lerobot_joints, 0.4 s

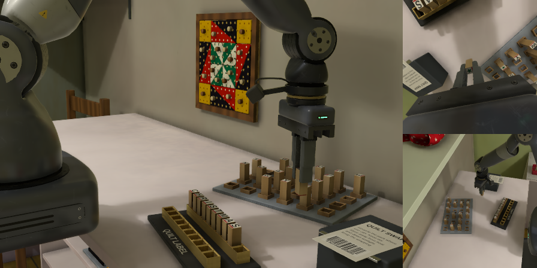R joints 20 45 88 0 46 -4, 495 -161 111, 0 0 -100, 29 96 0, 15. Torso joints 580. Base. Camera -77 -730 351, 53 82 -21, 84 -54 1
{"j1.pos": 20.3, "j2.pos": 45.3, "j3.pos": 87.9, "j4.pos": -0.1, "j5.pos": 46.4, "j6.pos": -3.6, "grip.pos": 14, "t1.pos": 579.8, "forward.pos": 0.0, "left.pos": 0.0, "turn_left.pos": 0.0}

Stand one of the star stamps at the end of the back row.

{"j1.pos": 25.3, "j2.pos": 40.4, "j3.pos": 98.0, "j4.pos": 0.1, "j5.pos": 41.2, "j6.pos": -42.7, "grip.pos": 0, "t1.pos": 579.8, "forward.pos": -0.2, "left.pos": 0.2, "turn_left.pos": 0.0}
